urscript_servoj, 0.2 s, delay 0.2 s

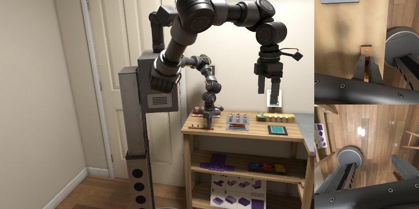R joints -20 137 25 104 -74 41 129, 440 -456 1334, 0 0 -100, 0 -100 0, 110. L joints 77 48 -124 119 -54 -27 124, 351 324 879, 0 1 -100, -51 -86 -1, 9. Torso joints 883. Base. Camera 116 -1307 1611, -7 94 -32, 100 5 -8
servoj([-0.3453, 2.3934, 0.4407, 1.8233, -1.2953, 0.7195, 2.2587]) # right
rq_move(0) # right
servoj([1.3521, 0.8312, -2.1615, 2.0738, -0.9492, -0.4753, 2.1657]) # left
rq_move(233) # left
set_torso([0.883])
set_base([0.000, 0.000, 0.0000])

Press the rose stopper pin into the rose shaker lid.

servoj([-0.3444, 2.3930, 0.4408, 1.8246, -1.2955, 0.7193, 2.2594]) # right
servoj([1.3835, 0.8507, -2.1562, 2.1114, -0.9805, -0.4645, 2.1875]) # left
rq_move(255) # left
set_base([0.000, 0.000, -0.0003])
